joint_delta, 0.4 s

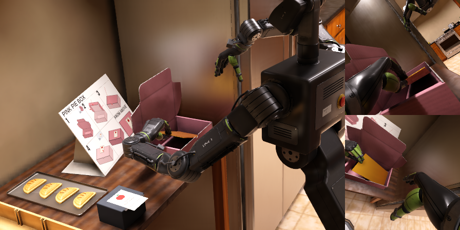R joints 102 44 -83 123 70 -91 78, 446 -126 298, 0 0 -100, 100 0 0, 96, tips 15 -12 123, 21 106 124, 4 106 125, -13 107 122, -28 104 102. L joints 41 25 -28 55 125 -69 -92, 576 109 106, 19 -75 -64, -16 62 -77, 0, tips 14 -37 124, 22 -50 125, 8 -50 123, -10 -43 56, -22 -42 51. Torso joints 435. Base. Camera -747 1290 992, 67 -62 -41, -70 -71 -9

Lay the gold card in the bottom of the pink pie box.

L530528441553419540591537t500524500i499475501m501475501r500501503l501503502 B500500500
